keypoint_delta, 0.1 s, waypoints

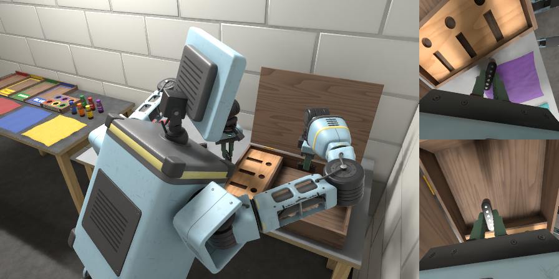R 347 735 893, 0 100 1, -46 1 -89, 17. L 48 744 987, 0 100 0, -95 0 -30, 17. Base. Camera 891, -2 56 83, 100 3 0

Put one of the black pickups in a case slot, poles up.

R500500500492501485508500515 L519505455522500499482500501 B500500500
